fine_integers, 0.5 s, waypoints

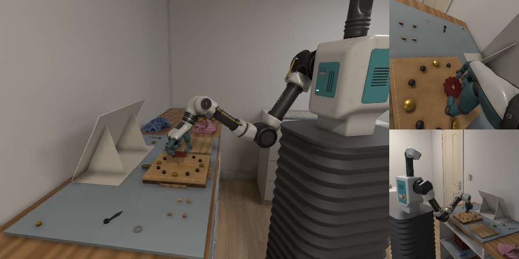R 542 -195 87, 0 0 -100, 90 43 0, 32, tips 16 15 108, 16 79 108, 6 45 63, -10 42 56, -22 42 51. Base. Camera 635 620 434, -18 -94 -28, -98 19 0
54230,-19506,8692,-16815,-26530,-29,3188,1583,1527,10784,1566,7918,10814,627,4511,6285,-1038,4205,5640,-2192,4172,5112,0,0,0

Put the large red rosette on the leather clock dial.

54253,-19536,8444,-16806,-26514,-1,2106,1383,2227,10685,1663,7109,10620,629,4519,6287,-1059,4226,5627,-2124,4091,5152,19,22,1
